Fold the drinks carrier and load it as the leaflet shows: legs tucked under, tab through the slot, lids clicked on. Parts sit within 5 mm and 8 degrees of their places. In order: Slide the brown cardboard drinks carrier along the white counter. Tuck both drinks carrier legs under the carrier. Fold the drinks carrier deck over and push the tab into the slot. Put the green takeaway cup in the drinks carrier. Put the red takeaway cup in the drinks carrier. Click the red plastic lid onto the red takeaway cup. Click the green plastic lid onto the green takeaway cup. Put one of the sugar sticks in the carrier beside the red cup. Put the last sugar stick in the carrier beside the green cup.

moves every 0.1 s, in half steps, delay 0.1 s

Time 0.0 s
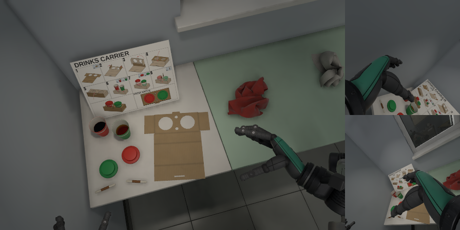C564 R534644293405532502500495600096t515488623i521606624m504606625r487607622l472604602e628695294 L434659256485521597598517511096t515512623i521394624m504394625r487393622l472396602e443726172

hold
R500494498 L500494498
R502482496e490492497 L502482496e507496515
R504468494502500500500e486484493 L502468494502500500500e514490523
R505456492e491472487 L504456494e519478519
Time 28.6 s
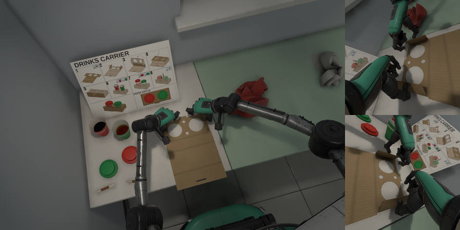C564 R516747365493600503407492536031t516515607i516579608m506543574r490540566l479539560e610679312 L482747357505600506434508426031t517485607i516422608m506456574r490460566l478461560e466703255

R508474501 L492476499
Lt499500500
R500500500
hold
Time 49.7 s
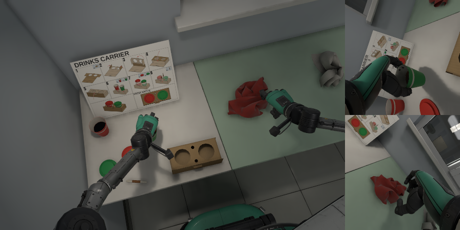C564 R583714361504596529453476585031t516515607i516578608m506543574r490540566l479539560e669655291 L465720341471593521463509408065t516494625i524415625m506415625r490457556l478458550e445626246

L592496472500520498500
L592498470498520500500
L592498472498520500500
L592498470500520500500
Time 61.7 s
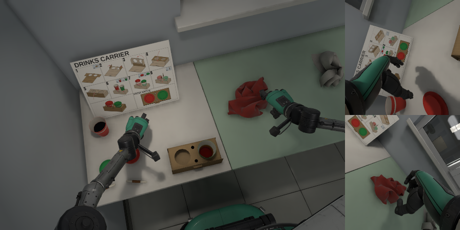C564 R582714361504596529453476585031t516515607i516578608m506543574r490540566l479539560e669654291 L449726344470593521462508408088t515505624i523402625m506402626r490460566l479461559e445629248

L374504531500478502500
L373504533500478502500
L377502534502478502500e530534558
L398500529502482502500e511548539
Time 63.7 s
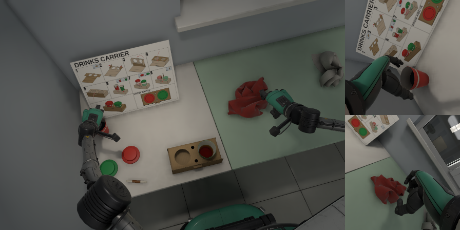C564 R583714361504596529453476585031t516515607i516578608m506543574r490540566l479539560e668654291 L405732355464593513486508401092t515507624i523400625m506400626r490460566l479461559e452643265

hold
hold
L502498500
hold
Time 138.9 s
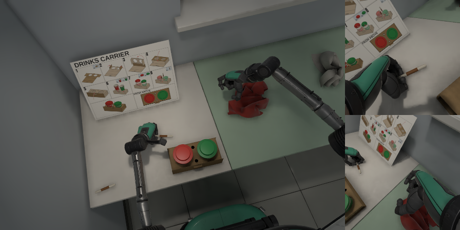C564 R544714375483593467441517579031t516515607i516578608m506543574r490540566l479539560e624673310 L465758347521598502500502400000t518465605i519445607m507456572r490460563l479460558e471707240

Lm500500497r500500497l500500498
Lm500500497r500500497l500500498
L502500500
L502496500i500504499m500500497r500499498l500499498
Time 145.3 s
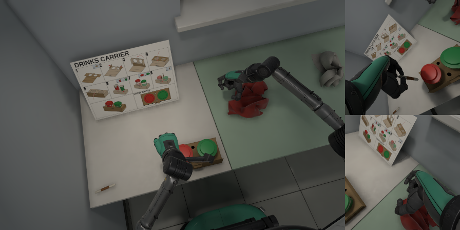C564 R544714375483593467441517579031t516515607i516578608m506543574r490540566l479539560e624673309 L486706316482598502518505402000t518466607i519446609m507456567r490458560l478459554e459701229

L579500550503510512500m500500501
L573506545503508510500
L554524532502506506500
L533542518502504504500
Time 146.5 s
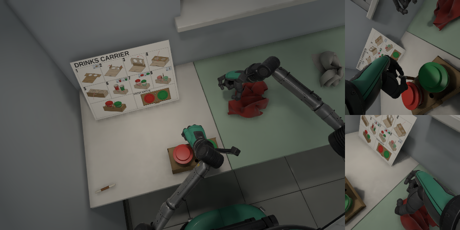C564 R544714375483593467441517579031t516515607i516578608m506543574r490540566l479539560e624673309 L506723329472596505509508401000t518466607i519446609m507457568r490458560l478459554e469706240

L500500500
hold
hold
hold
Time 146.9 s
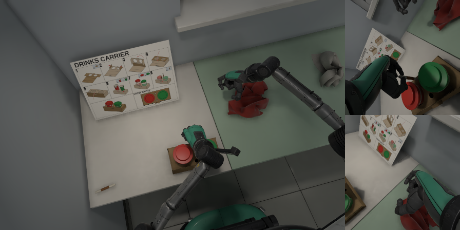C564 R544714375483593467441517579031t516515607i516578608m506543574r490540566l479539560e624673309 L506723329472596505509508401000t518466607i519446609m507457568r490458560l478459554e469706240

L500502500
L502506500
L502510500
L502512500
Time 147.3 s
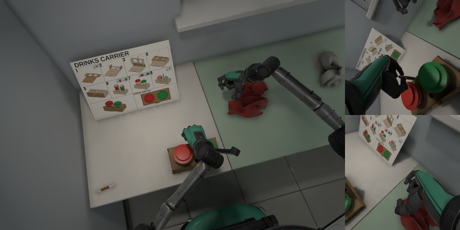C564 R544714375483593467441517579031t516515607i516578608m506543574r490540566l479539560e624673309 L506724329472596505509508401000t518466607i519446609m507457568r490458560l478459554e469706240

L502512500
L502508500
hold
L500502500
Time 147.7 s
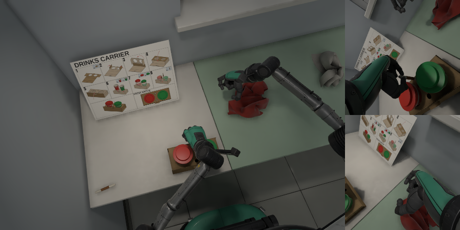C564 R544714375483593467441517579031t516515607i516578608m506543574r490540566l479539560e624673309 L506726329472596505509508401000t518466607i519446609m507457568r490458560l478459554e470706240

hold
hold
L500498500
hold
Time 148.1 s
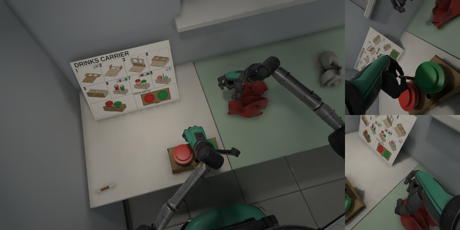C564 R544714375483593467441517579031t516515607i516578608m506543574r490540566l479539560e624673309 L506726329472596505509508401000t518466607i519446609m507457568r490458560l478459554e470706239

hold
hold
L500502500
L500504500
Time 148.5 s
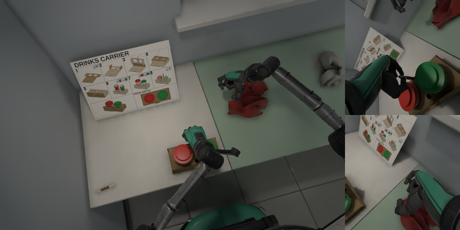C564 R544714375483593467441517579031t516515607i516578608m506543574r490540566l479539560e624673309 L506726329472596505509508401000t518466607i519446609m507457568r490458560l478459554e470706239

L500506500
L500506500
hold
hold
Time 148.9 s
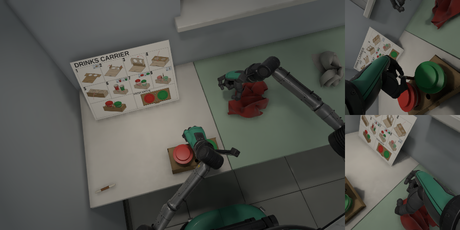C564 R544714375483593467441517579031t516515607i516578608m506543574r490540566l479539560e624673309 L506728329472596505509508401000t518466607i519446609m507457568r490458560l478459554e470707239

hold
L500508498
L500518498
L500528500
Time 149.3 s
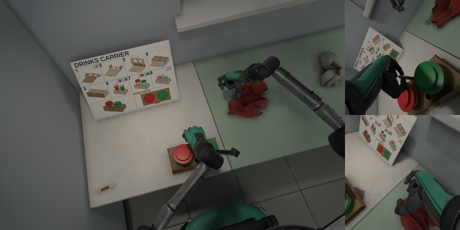C564 R544714375483593467441517579031t516515607i516578608m506543574r490540566l479539560e624673309 L506728329472596505509508401000t518466607i519446609m507457568r490458560l478459554e470707239

L500530500
L500532500
L500528498
L500522498
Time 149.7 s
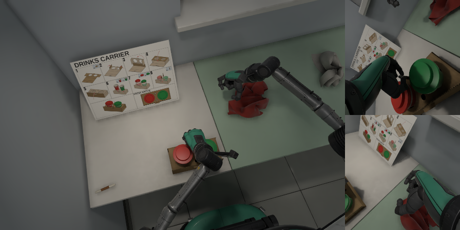C564 R544714375483593467441517579031t516515607i516578608m506543574r490540566l479539560e624673309 L506735329472596505509508401000t518466607i519446609m507457568r490458560l478459554e470708237

L500514500
L500510500
L500506500
L500504500
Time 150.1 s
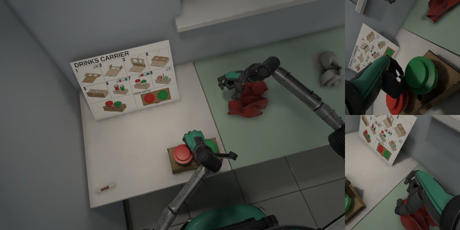C564 R544714375483593467441517579031t516515607i516578608m506543574r490540566l479539560e624673309 L506738329472596505509508401000t518466607i519446609m507457568r490458560l478459554e470708236

hold
hold
hold
L500500500
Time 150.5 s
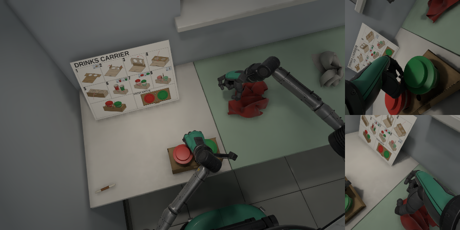C564 R544714375483593467441517579031t516515607i516578608m506543574r490540566l479539560e624673309 L506739329472596505509508401000t518466607i519446609m507457568r490458560l478459554e471708236

L500502500
hold
hold
hold
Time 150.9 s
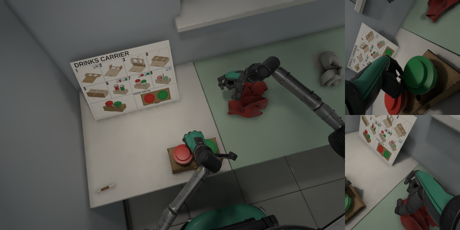C564 R544714375483593467441517579031t516515607i516578608m506543574r490540566l479539560e624673309 L506739329472596505509508401000t518466607i519446609m507457568r490458560l478459554e471708235

L500500498t500498499i501502499
Lt501500500i500501500
Lt500501500i500499500
L500500500t500502500i500498500
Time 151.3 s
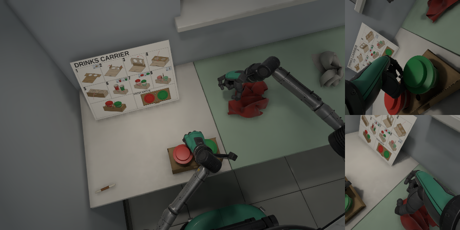C564 R544714375483593467441517579031t516515607i516578608m506543574r490540566l479539560e624673309 L506739329472596505509508401000t518466607i519446609m507456568r490458560l478459554e471708235

Lt500503501i500497500
Lt500503500i500497500
Lt500504500i499496500
hold
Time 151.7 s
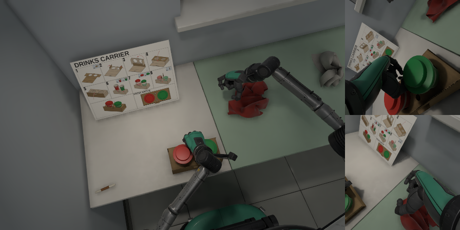C564 R544714375483593467441517579031t516515607i516578608m506543574r490540566l479539560e624673309 L506739329472596505509508401004t518469607i519443609m507456568r490458560l478459554e471708235

hold
hold
hold
hold
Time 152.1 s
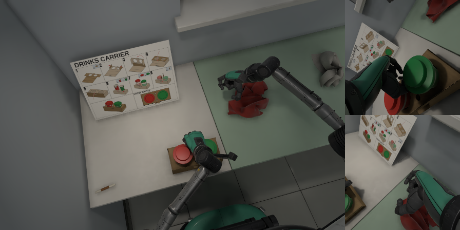C564 R544714375483593467441517579031t516515607i516578608m506543574r490540566l479539560e624673309 L506739329472596505509508401009t518472607i518440609m507456568r490458560l478459554e471708235

L500496500
L500492500t500499499i500498499m500500502r500500502l500500501
L500486500l500500502
L500482500t500499500m500500502
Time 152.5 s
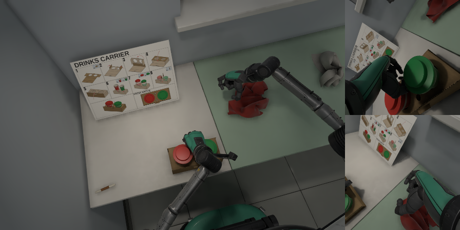C564 R544714375483593467441517579031t516515607i516578608m506543574r490540566l479539560e624673309 L506739329472596505509508401009t518471607i518439609m507456569r490458561l478459554e471708235

L500480500t500498500m500500503r500500502l501501502
L500476500t499497500m499500503l501501503
L500474498m499500503r500500502l501501503
L500476498r500501501
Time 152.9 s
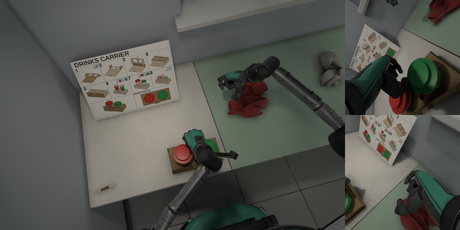C564 R544714375483593467441517579031t516515607i516578608m506543574r490540566l479539560e624673309 L506735329472596505509508401007t518469607i518438608m507457572r490458563l479460557e470708237

L500482500r500501501
Lr500501501
Lm500500501
hold
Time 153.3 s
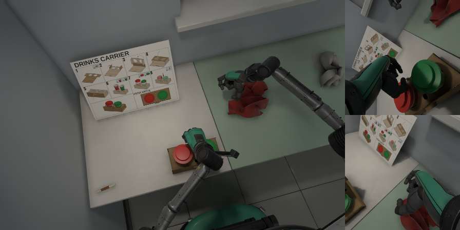C564 R544714375483593467441517579031t516515607i516578608m506543574r490540566l479539560e624673309 L506731329472596505509508401005t517468606i518438608m506457573r490459565l479461559e470707238

Lr500500501
R508498497504500498500 L500494500t500504500i499497500
R523498490510502497500 L500488500
R548498479523506494500e573502481 L496478498e491492507
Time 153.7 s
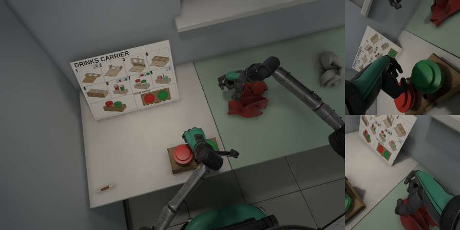C564 R544714375483593468441517579031t516515607i516578608m506543574r490540566l479539560e625673309 L506731329472596505509508401007t517468606i518437608m506457574r490460566l479461559e470707238

R572496469535508488500 L490468495i500499500
R589496460541510485500 L467468486500496500500
R595496455545510483500 L436478473498494498500
R593498454545510483500 L406490461498492496500
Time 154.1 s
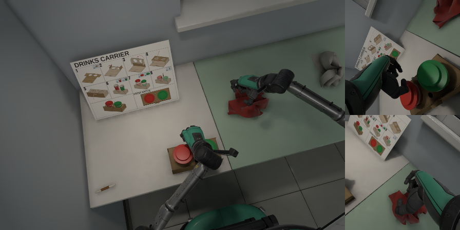C564 R558714370489599490446502584031t516515607i516578608m506543574r490540566l479539560e645673303 L503725328472596505510508401011t517471606i517434608m506457574r490460566l479461559e468706238

R589498456543510483500 L387498454498490498500
R577498463537508487500 L379500451498490498500
R558500474527506490500 L377500451498490498500e432442415
R533500484517504493500 L377500451498490498500e436430415
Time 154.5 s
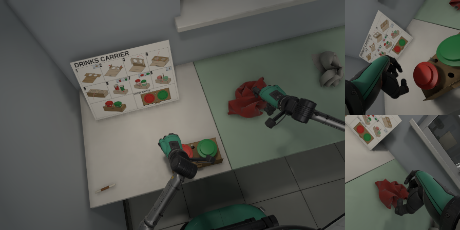C564 R578713362500597522452481585031t516515607i516578608m506543574r490540566l479539560e665670289 L481724319474596502517507402011t517471606i518434608m506457574r490460566l479461559e455700223

R514500495 L377502451496490498500e442420416
L377506449496488496500e453414421
R500500502 L379510449498488498500e463412425
L385524452498490498500e480430436
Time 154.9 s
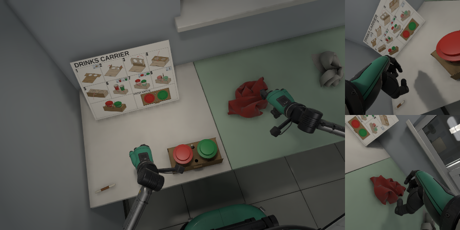C564 R582713361503596529453476585031t516515607i516578608m506543574r490540566l479539560e668669285 L455724308476597499524505403011t517471606i518434608m506457574r490460566l479461559e443683205

L393544456498492498500
L397560459498490498500
L399574459498490500500
L403578459498492500500
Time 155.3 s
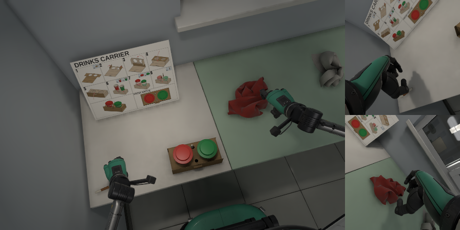C564 R582713361503596529453476585031t516515607i516578608m506543574r490540566l479539560e668669285 L433732299479598497530504405011t517471606i518434608m506457574r490460566l479461559e441674193

L407578459498492498500
L420566464498492498500
L442546476
L467526486500498502500
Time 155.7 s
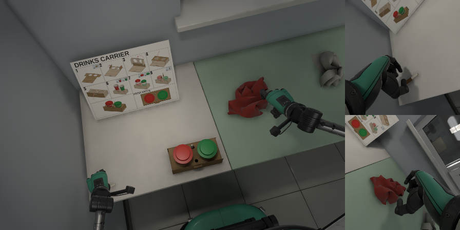C564 R582713361503596529453476585031t516515607i516578608m506543574r490540566l479539560e668669285 L413748290481598494536502407011t517471606i518434608m506457574r490460566l479461559e443676190

L486512493
hold
L500500500
hold
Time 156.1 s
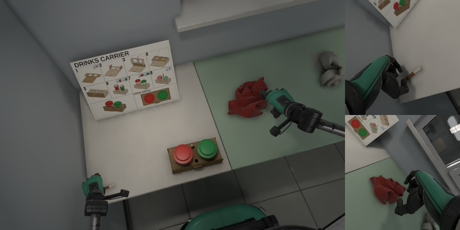C564 R582713361503596529453476585031t516515607i516578608m506543574r490540566l479539560e668669285 L408752288480598494537502407011t517471606i518434608m506457574r490460566l479461559e443677190

hold
hold
L500504500500498500500
L498512500
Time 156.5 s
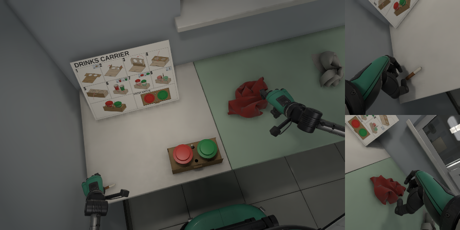C564 R582713361503596529453476585031t516515607i516578608m506543574r490540566l479539560e668669285 L408752288480598494537502407011t517471606i518434608m506457574r490460566l479461559e443677190

L498520500
L498522500
L500520500500500498500
L500512500
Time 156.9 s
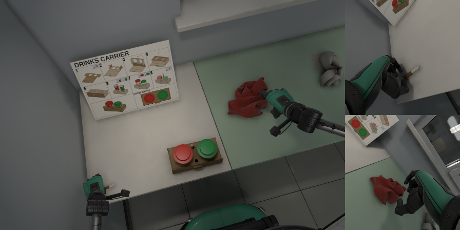C564 R582713361503596529453476585031t516515607i516578608m506543574r490540566l479539560e668669285 L408755288480598494538502407011t517471606i518434608m506457574r490460566l479461559e444679191

L500506498
hold
hold
hold
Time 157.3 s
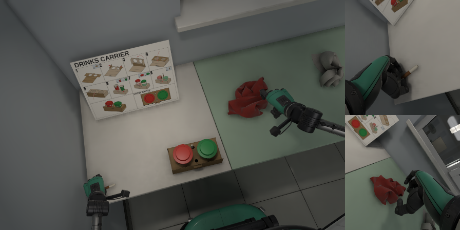C564 R582713361503596529453476585031t516515607i516578608m506543574r490540566l479539560e668669285 L408757288481598494538502407011t517471606i518434608m506457574r490460566l479461559e444680191

L500502500
L500508500500500502500
hold
L502504498
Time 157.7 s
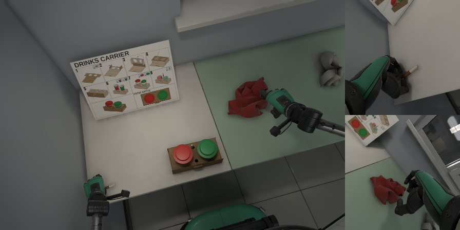C564 R582713361503596529453476585031t516515607i516578608m506543574r490540566l479539560e668669285 L408757288480598494538502407011t517471606i518435607m506457574r490460566l479461559e445681191

hold
hold
hold
Li499499501
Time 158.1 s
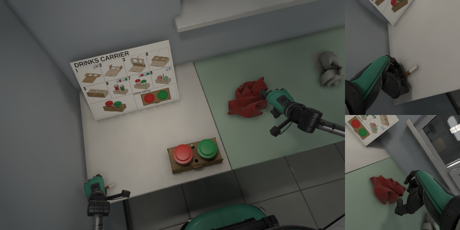C564 R582713361503596529453476585031t516515607i516578608m506543574r490540566l479539560e668669285 L408757288480598494538502407011t517471606i518435607m506457574r490460566l479461559e445681191

hold
hold
L502502498t500495500i500504501
L504502494
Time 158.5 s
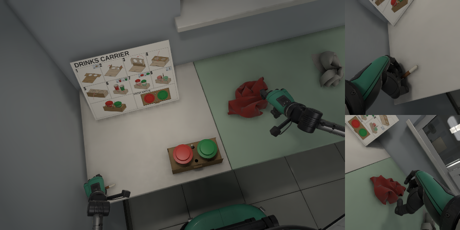C564 R582713361503596529453476585031t516515607i516578608m506543574r490540566l479539560e668669285 L408757288480598494538502407011t517471606i518435607m506457574r490460566l479461559e445681191

L506502494i500505500
Li500505500
Li500505500
Lt500499500i500504500
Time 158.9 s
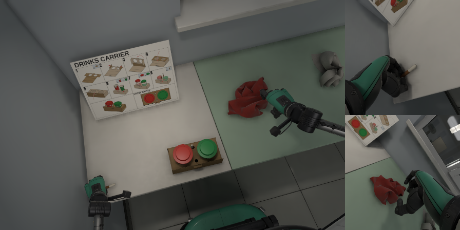C564 R582713361503596529453476585031t516515607i516578608m506543574r490540566l479539560e668669285 L409757288480598494538502407003t517466606i518440607m506457574r490460566l479461559e445681190

Lt500498500i500504500
L500502498t500497500i500504501
Lt501501500i500500501
Lt501499499i500501499m500500499r500500499l500500499
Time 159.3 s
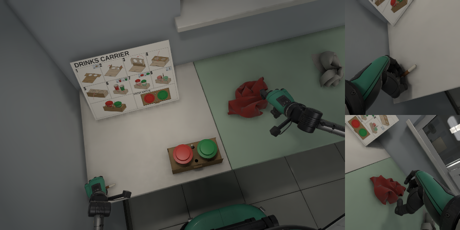C564 R582713361503596529453476585031t516515607i516578608m506543574r490540566l479539560e668669285 L409757288480598494538502407000t517465606i519444608m506457574r490460566l479461559e445681190

Lt501497498i501502498m500500497r500500497l500500497
hold
Lt500497499i500503499m500500497r500500497
Lm500500497r500500497l501499498
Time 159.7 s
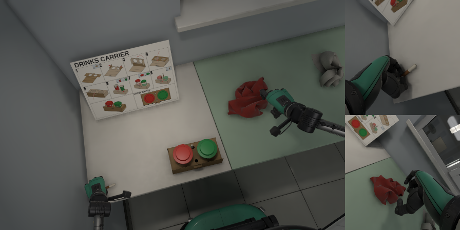C564 R582713361503596529453476585031t516515607i516578608m506543574r490540566l479539560e668669285 L409757288480598494538502407000t518465606i519444607m506457572r490460564l479461557e445681190

Lm500500497l501499498
Lt500497499m500500497r500500497l500499498
hold
Lm500500497r500499498l500500498
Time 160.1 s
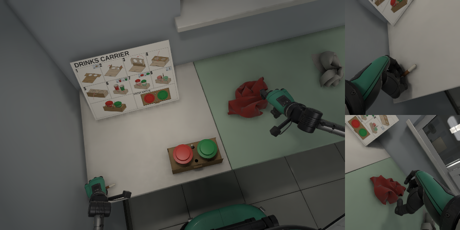C564 R582713361503596529453476585031t516515607i516578608m506543574r490540566l479539560e668669285 L409757288480598494538502407000t518465606i519444607m506457568r490460561l479460555e445681190

hold
hold
Lm500499499r499499499l500499499
hold
